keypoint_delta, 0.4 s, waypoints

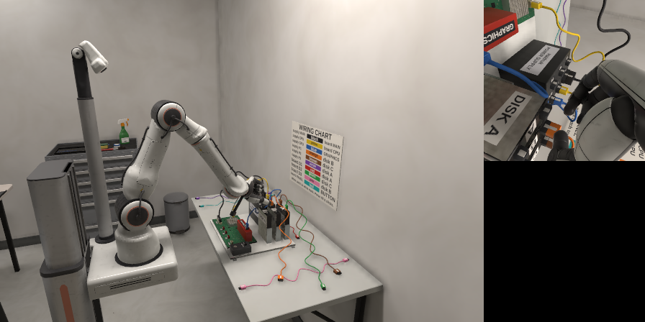R 122 623 1362, 83 48 29, -36 7 93, 15, tips 25 41 155, 25 93 157, 9 61 102, -14 57 88, -31 56 80. Base. Camera 814, 0 29 96, 100 1 0

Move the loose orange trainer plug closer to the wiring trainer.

R496496498498502503501501495t500500500i500500500m500500503r500500505l500500504 B500500500
